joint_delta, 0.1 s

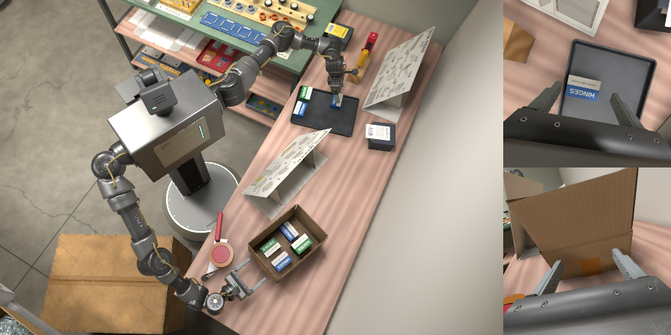R joints 64 14 -125 36 43 58 -85, 623 -46 865, -5 97 -23, 100 5 0, 90. L joints 110 116 -115 78 -63 -6 -91, 193 814 883, 26 18 -95, 60 -80 1, 90. Torso joints 766. Base. Camera 753 -124 2342, -32 22 -92, 60 80 -2

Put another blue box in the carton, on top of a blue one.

R497499504496499504499500 L495496492491500500497500 B500500500
